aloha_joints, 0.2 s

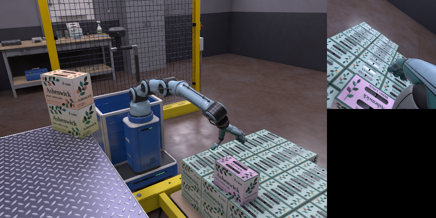R joints 0 63 4 30 33 89 -94, 1102 110 762, -7 -6 -100, -5 100 -6, 114, tips 18 -38 129, 25 149 130, 5 149 131, -15 149 127, -35 144 105. Camera 2004 -750 1485, -81 44 -38, 49 87 -4
[-0.004, 1.092, 0.075, 0.531, 0.582, 1.548, -1.635, 1.00, 0.018, -0.038, 0.129, 0.025, 0.149, 0.130, 0.005, 0.149, 0.131, -0.015, 0.149, 0.127, -0.035, 0.144, 0.105]

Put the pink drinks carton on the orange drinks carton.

[-0.024, 1.185, 0.032, 0.450, 0.587, 1.556, -1.604, 1.00, 0.018, -0.038, 0.129, 0.025, 0.149, 0.130, 0.005, 0.150, 0.130, -0.015, 0.149, 0.128, -0.035, 0.146, 0.104]
